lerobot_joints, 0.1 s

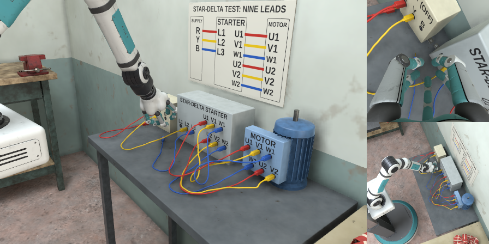R joints -9 38 113 -16 -10 120, 689 108 109, 61 14 -78, -1 -98 -19, 37, tips 0 -27 146, 25 -8 147, 16 21 146, -16 21 147, -26 -8 146. Torso joints 718. Base. Camera -56 -674 493, 69 63 -35, 68 -74 0
{"j1.pos": -8.6, "j2.pos": 37.9, "j3.pos": 113.0, "j4.pos": -15.9, "j5.pos": -10.5, "j6.pos": 119.7, "grip.pos": 24, "thumb_x.pos": 0.0, "thumb_y.pos": -27.1, "thumb_z.pos": 146.4, "index_x.pos": 25.4, "index_y.pos": -8.1, "index_z.pos": 146.6, "middle_x.pos": 16.0, "middle_y.pos": 21.2, "middle_z.pos": 146.1, "ring_x.pos": -15.7, "ring_y.pos": 21.4, "ring_z.pos": 146.8, "little_x.pos": -25.6, "little_y.pos": -8.1, "little_z.pos": 146.4, "t1.pos": 717.9, "forward.pos": 0.0, "left.pos": 0.0, "turn_left.pos": 0.0}

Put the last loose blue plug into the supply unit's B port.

{"j1.pos": -7.9, "j2.pos": 39.1, "j3.pos": 111.0, "j4.pos": -41.3, "j5.pos": -9.8, "j6.pos": 140.7, "grip.pos": 24, "thumb_x.pos": 0.0, "thumb_y.pos": -27.4, "thumb_z.pos": 146.3, "index_x.pos": 25.7, "index_y.pos": -8.1, "index_z.pos": 146.7, "middle_x.pos": 16.2, "middle_y.pos": 21.4, "middle_z.pos": 146.2, "ring_x.pos": -15.8, "ring_y.pos": 21.7, "ring_z.pos": 147.0, "little_x.pos": -25.3, "little_y.pos": -7.8, "little_z.pos": 146.4, "t1.pos": 717.9, "forward.pos": -0.1, "left.pos": 0.0, "turn_left.pos": 0.0}
